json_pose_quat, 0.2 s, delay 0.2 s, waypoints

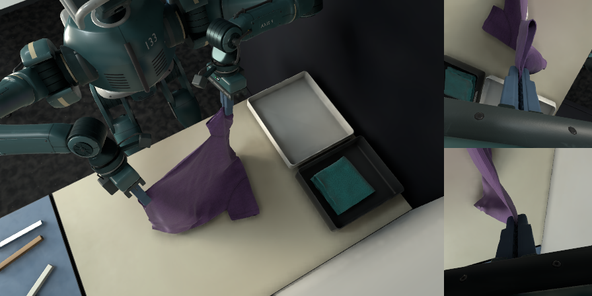R 482 -128 1073, 46 13 -88, 84 27 48, 3. L 360 161 1060, 31 -14 -94, -95 -10 -30, 3. Base. Camera 747 -44 1807, -36 17 -92, 47 88 -2
{"right": {"position": [0.482, -0.128, 1.073], "rotation": [0.152, 0.573, 0.781, 0.196], "gripper": 0.003}, "left": {"position": [0.360, 0.161, 1.060], "rotation": [0.054, -0.723, 0.669, -0.164], "gripper": 0.003}, "base": [0.000, 0.000, 0.000]}

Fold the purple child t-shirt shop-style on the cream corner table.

{"right": {"position": [0.442, -0.142, 1.067], "rotation": [0.119, 0.606, 0.765, 0.184], "gripper": 0.000}, "left": {"position": [0.343, 0.158, 1.047], "rotation": [0.023, -0.719, 0.683, -0.123], "gripper": 0.000}}
